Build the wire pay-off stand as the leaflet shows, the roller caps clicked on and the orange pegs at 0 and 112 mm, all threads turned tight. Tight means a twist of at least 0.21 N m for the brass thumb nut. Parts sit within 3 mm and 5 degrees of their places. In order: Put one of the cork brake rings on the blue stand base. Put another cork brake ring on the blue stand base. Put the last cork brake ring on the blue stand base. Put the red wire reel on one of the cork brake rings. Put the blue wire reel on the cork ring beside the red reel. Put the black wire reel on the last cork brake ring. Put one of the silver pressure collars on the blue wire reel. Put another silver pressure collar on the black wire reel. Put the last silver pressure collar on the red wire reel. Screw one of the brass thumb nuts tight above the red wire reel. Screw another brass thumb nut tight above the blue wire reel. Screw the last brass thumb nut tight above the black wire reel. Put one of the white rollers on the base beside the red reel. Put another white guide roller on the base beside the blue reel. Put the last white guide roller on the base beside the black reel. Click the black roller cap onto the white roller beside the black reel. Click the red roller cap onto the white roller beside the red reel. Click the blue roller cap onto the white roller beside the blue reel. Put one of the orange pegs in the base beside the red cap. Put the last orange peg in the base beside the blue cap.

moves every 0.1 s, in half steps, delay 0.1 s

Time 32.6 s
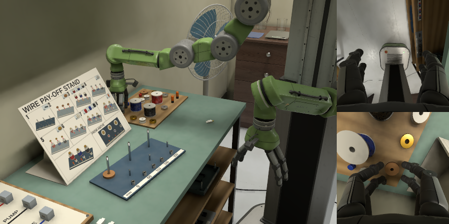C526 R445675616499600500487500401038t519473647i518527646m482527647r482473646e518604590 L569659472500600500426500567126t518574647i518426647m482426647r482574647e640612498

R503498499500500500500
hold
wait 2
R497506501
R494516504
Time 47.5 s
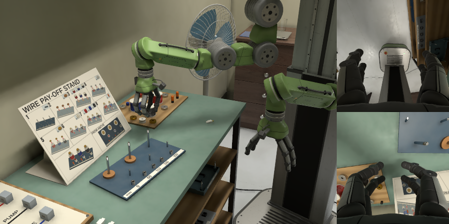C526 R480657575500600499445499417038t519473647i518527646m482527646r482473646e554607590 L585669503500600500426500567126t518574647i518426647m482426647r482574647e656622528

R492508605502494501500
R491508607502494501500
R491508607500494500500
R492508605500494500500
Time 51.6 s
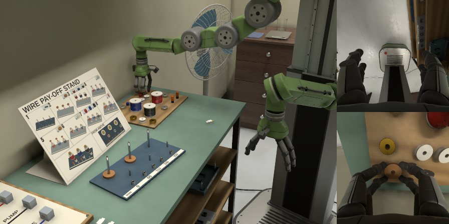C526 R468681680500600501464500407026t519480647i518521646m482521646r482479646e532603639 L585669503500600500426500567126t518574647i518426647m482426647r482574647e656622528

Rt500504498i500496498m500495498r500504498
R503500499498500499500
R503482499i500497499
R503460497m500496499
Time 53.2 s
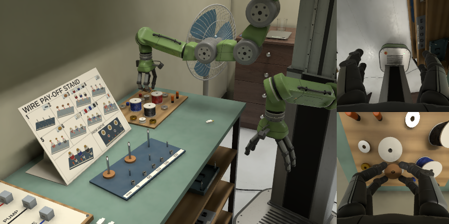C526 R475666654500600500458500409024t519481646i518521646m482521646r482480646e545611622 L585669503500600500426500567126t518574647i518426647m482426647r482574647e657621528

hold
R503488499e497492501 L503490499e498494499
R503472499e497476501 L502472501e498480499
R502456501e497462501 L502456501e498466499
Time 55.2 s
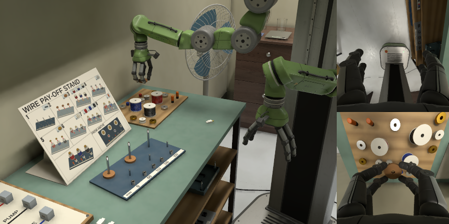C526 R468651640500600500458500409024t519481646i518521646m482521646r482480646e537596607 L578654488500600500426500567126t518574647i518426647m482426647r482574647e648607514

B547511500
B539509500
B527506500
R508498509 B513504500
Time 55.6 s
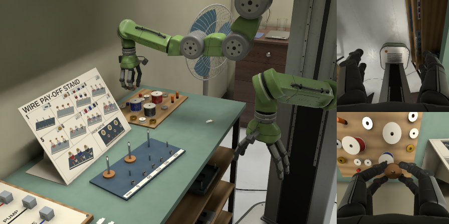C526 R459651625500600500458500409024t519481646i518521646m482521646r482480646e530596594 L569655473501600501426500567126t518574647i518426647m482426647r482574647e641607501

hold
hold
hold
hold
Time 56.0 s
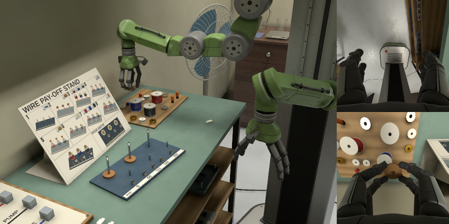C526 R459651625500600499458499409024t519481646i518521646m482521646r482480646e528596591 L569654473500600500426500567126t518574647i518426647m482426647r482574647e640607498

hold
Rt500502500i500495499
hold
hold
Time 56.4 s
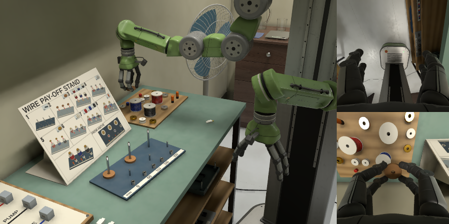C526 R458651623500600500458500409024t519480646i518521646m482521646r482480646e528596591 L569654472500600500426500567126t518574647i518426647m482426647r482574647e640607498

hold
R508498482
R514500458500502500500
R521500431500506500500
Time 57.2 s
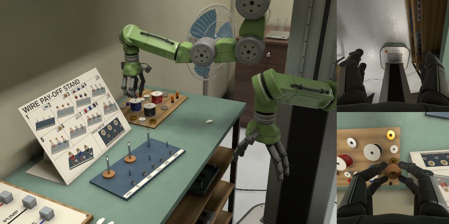C526 R466652600499600501452500412024t519480647i518520646m482521646r482480646e540601579 L569654472500600500426500567126t518574647i518426647m482426647r482574647e640607498

R531504401498506499500
R529504400498506499500
R530504398498508499500
R533502397498508499500
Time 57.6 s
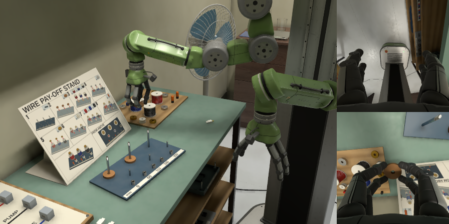C526 R471653581499600501449500414024t519480647i518520646m482521646r482480646e547602572 L569654472500600500426500567126t518574647i518426647m482426647r482574647e640607498

R532502399499506497500
R531502401499506497500
R530504405498508499500e518510479 Le500498500
R526506418
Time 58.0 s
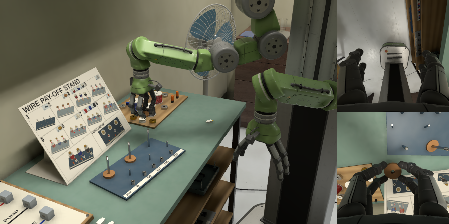C526 R478654557499600501443500418024t519480647i518520646m482521646r482480646e554602565 L569654472500600500426500567126t518574647i518426647m482426647r482574647e640606498

R519510437498504499500
R512516464
R507520485
R503514497
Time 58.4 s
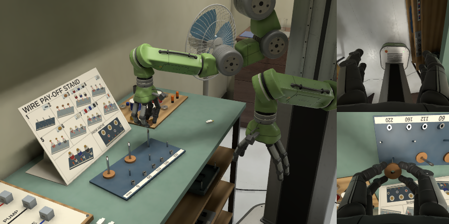C526 R481657548500600501442500419024t519480647i518520646m482521646r482480646e556603563 L569654472500600500426500567126t518574647i518426647m482426647r482574647e640606498

hold
hold
hold
R503498499
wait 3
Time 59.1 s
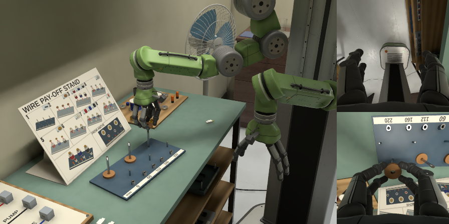C526 R481658547500600500442500419024t519480647i518520646m482521646r482480646e556604563 L569654472500600500426500567126t518574647i518426647m482426647r482574647e640606498

R503504499
R503508499
R503510499
R504512501
R504512501
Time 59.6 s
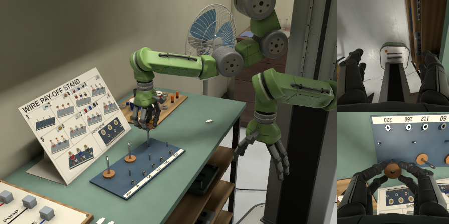C526 R481660547500600500442500419024t519480647i518520646m482521646r482480646e556605563 L569654472500600500426500567126t518574647i518426647m482426647r482574647e640606498

R502512501
R502516501
R502522501
R502532501
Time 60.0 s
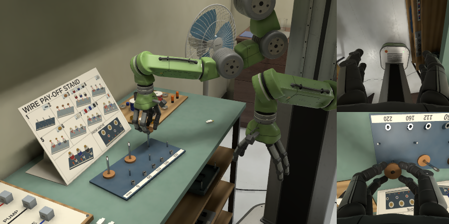C526 R481663547500600500442500419024t519480647i518520646m482520646r482480646e556606563 L569654472500600500426500567126t518574647i518426647m482426647r482574647e640606498

R502546501
R503562499
R502566501
R502550501
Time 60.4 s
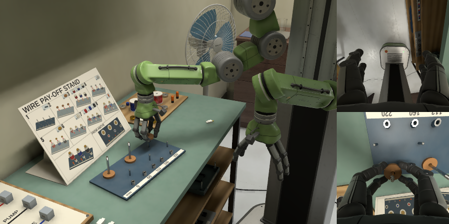C526 R481675547500600500442500419023t519480647i518519646m482520646r482480646e556611563 L569654472500600500426500567126t518574647i518426647m482426647r482574647e640606498

R502526501
R504510499
hold
hold
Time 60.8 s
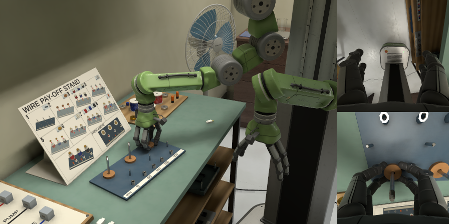C526 R481681547500600500442500419023t519480647i518519646m482520646r482480646e556613563 L569654472500600500426500567126t518574647i518426647m482426647r482574647e640606498

Rt500502500i500499500m500498500r500502500
Rt500499500i500499500m500499500r500501500
Ri500501500m500501500r500499500
Rt500498500i500502500m500502500r500498500
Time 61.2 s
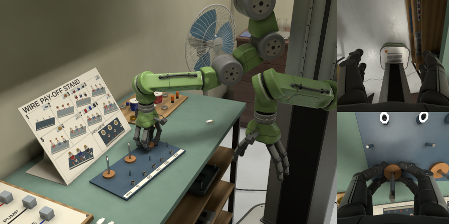C526 R481681547500600500442500419024t519480647i518520646m482520646r482479646e556613563 L569654472500600500426500567126t518574647i518426647m482426647r482574647e640606498

R502500501t500497500i500503500m500503500r500498500
Rt500496500i500503500m500503500r500497500
Rt500490500i500507500m500508500r500493500
Rt500490500i500507500m500509500r500493500
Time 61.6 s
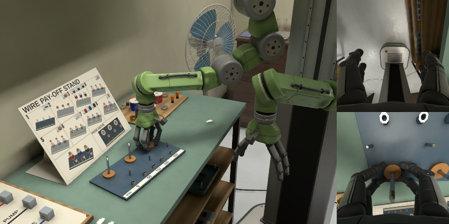C526 R481681547500600500442500419032t519476646i518524646m482524646r482476646e556613563 L569654472500600500426500567126t518574647i518426647m482426647r482574647e640606498

Rt499491500i500506500m500509500
Rt499497500i500505500m500507500r500496500
Rt500501500i500502501m500502501r500499501
Rt500507499i500492499m500491499r500508499
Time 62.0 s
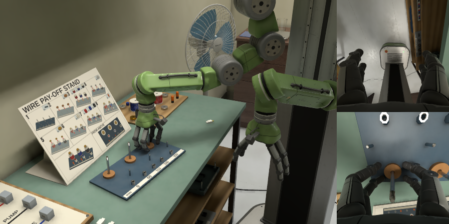C526 R481681547500600500442500419045t518468647i518529646m482533646r482471646e556613563 L569654472500600500426500567126t518574647i518426647m482426647r482574647e640606498

Rt500516496i500478494m500477494r500522494
Rt500523492i500467487m500465487r500533487
Rt500496502i500508502m500505502r500492502
Rt500489503i500515503m500514504r500487503
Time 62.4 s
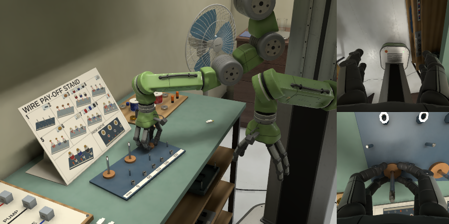C526 R481681547500600500442500419019t519482643i518517644m482516643r482482644e556613563 L569654472500600500426500567126t518574647i518426647m482426647r482574647e640606498

Rt500485504i500517503m500517504r500485503
Rt500493501i500509501m500509501r500492501
Rt500499500i500502501m500504501
Rt500496499i500505500m500508500r500492500
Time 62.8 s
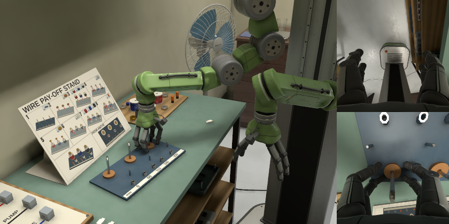C526 R481681547500600500442500419047t519468647i518531646m482530647r482470647e556613563 L569654472500600500426500567126t518574647i518426647m482426647r482574647e640606498

Rt500494500i500508500m500511500r500489500
Ri500509500m500511500r500492500
R502498501i500507500m500508500r500495500
R502494501i500505500
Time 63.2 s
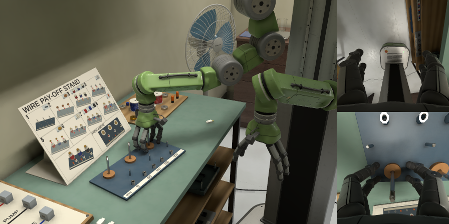C526 R481681547500600500442500419060t519463647i518539647m482541647r482461647e556613563 L569654472500600500426500567126t518574647i518426647m482426647r482574647e640606498

R502486501i500501500m500501500r500501500
R499464502i500498500m500496500r500502500e500498500 Le500498500
R495436509i500496500m500495500r500503500e496486501
R485430527i500497500e484480503
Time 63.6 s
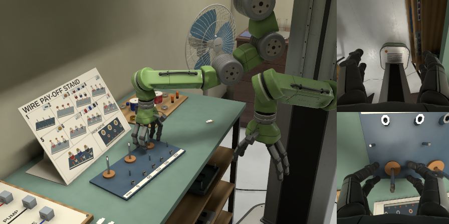C526 R480673548500600500442500419060t519463647i518539647m482540647r482462647e556611564 L569654472500600500426500567126t518574647i518426647m482426647r482574647e640606498

R472446552
R459468577
R456486593m500499500
R462496601
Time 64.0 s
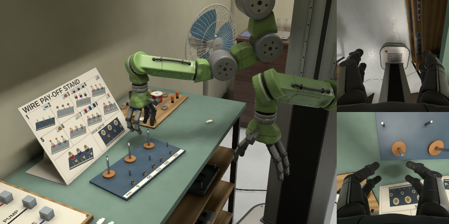C526 R474666560500600500442500419059t519463647i518538647m482538647r482463647e552609565 L569654472500600500426500567126t518574647i518426647m482426647r482574647e640606498

R475498606
R491498609
R505498609
R518498609
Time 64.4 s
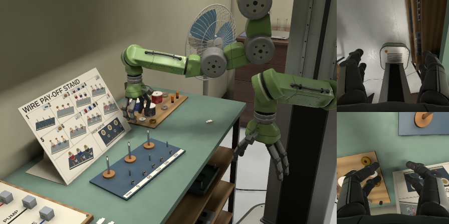C526 R469666583500600499442499419059t519463647i518537647m482537647r482463647e545608572 L569654472500600500426500567126t518574647i518426647m482426647r482574647e640606498

R527498608
R531498608
R532498606
R532498606
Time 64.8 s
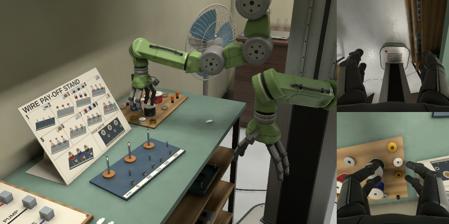C526 R474666607500600499442499419059t519463647i518537647m482537647r482463647e546608579 L569654472500600500426500567126t518574647i518426647m482426647r482574647e640606498

R534498606
R532498606
R532498606
R531498601
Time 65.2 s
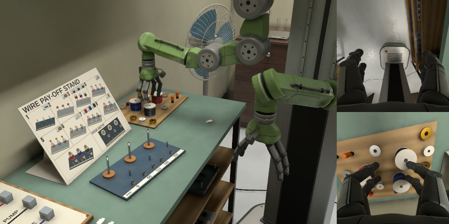C526 R481666633500600499442499419059t519463647i518537647m482537647r482463647e545607590 L569654472500600500426500567126t518574647i518426647m482426647r482574647e640606498

R528498592502502501500
R524498573
R518496548
R510498527
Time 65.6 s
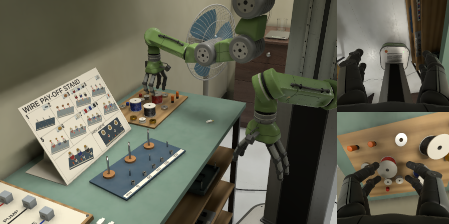C526 R486666648500600499441499419059t519463647i518537647m482537647r482463647e544606597 L569654472500600500426500567126t518574647i518426647m482426647r482574647e640606498

hold
hold
hold
hold
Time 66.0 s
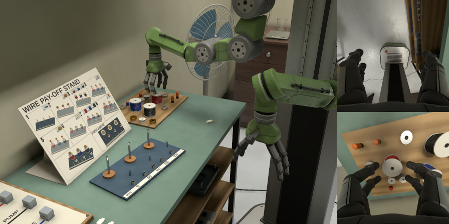C526 R486666650500600500441500419059t519463647i518537647m482537647r482463647e544606598 L569654472500600500426500567126t518574647i518426647m482426647r482574647e640606498

hold
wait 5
R501512503e497510503 Le500498500
R501524504
R501530503
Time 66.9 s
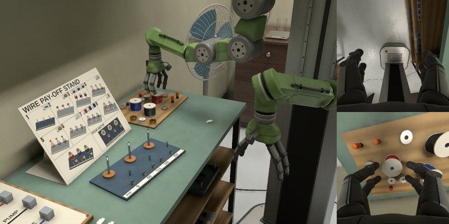C526 R486668650500600500441500419059t519463647i518537647m482537647r482463647e543607599 L569654472500600500426500567126t518574647i518426647m482426647r482574647e640606498

R502530501500500500500
R504526499e500504500 Le498510499
R502516501
hold
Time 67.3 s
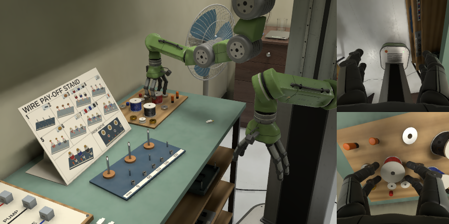C526 R486673651500600500441500419059t519463647i518537647m482537647r482463647e543608599 L569654472500600500426500567126t518574647i518426647m482426647r482574647e640606498

hold
R503498499
hold
Rt500503500i500497500m500497500r500503500
Rt500505500i500495500m500495500r500505500
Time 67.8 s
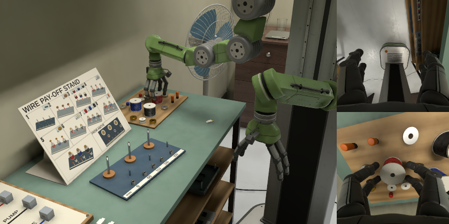C526 R486674651500600500441500419059t519463647i518537647m482537647r482463647e543608599 L569654472500600500426500567126t518574647i518426647m482426647r482574647e640607498

Rt500505500i500495500m500495500r500505500
Rt500505500i500495500m500495500r500505500
Rt500506500i500495500m500495500r500505500
Rt500506500i500495500m500495500r500505500
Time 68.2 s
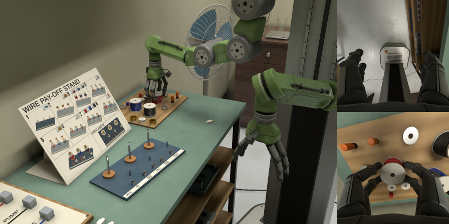C526 R486674651500600500441500419047t519469647i518532647m482532647r482468647e543608599 L569654472500600500426500567126t518574647i518426647m482426647r482574647e640607498

Rt500506500i500495500m500495500r500505500
Rt500500499i500499500m500499500r500505500
Rt500504499i500495499m500495499r500505499
Rt500511497i500485496m500485496r500514496
Rt500517495i500477493m500477493r500521493
Ri500479493
R502494501t500513496i500482495m500482495r500517495
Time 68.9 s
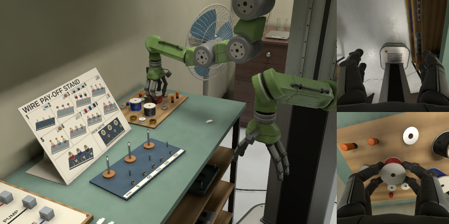C526 R486675651500600500441500419038t519474646i518528646m482527646r482473646e543608599 L569654472500600500426500567126t518574647i518426647m482426647r482574647e640607498

R502478501
R501460496
R499444483e500490494
R495438465e501488485
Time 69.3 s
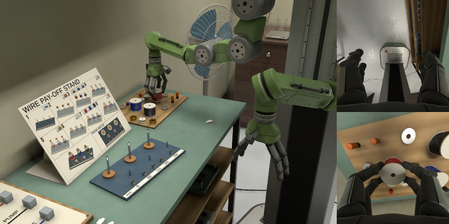C526 R486667649500600500441500419038t519474646i518528646m482527646r482473646e544607598 L569654472500600500426500567126t518574647i518426647m482426647r482574647e640607498

R486450436t499514496i500480494m500480494r500519494e501494471
R479472411t499516495i500478493m500477493r500522493e503498459
R476486397t499518494i500475492m500475491r500524492
R474488394
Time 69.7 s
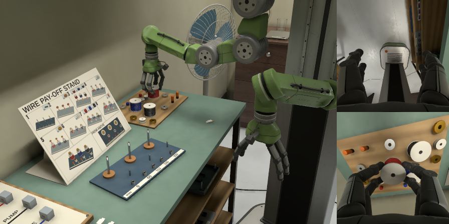C526 R482660635500600501441500419038t519474646i518528646m482527646r482474646e545606592 L569654472500600500426500567126t518574647i518426647m482426647r482574647e640606498

R475490392
R475488392
R475488392
R475488392
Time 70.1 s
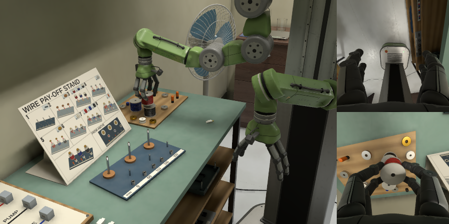C526 R476658612500600501441501419038t519474646i518527646m482527646r482474646e547606582 L569654472500600500426500567126t518574647i518426647m482426647r482574647e640606498

R475488392
R477488393
R476488395
R475488392
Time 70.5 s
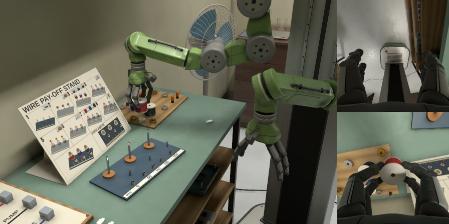C526 R470656586500600501441501419038t519474646i518527646m482527646r482474646e545603573 L569654472500600500426500567126t518574647i518426647m482426647r482574647e640606498

R475488392
R474486394
R476488395
R476488395
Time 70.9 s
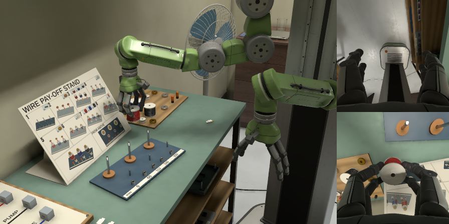C526 R465654566500600501441501419038t519474646i518527646m482527646r482474646e542601568 L569654472500600500426500567126t518574647i518426647m482426647r482574647e640606498

R476486395
R476486395e463486460
R476486395e462486457
R476486395
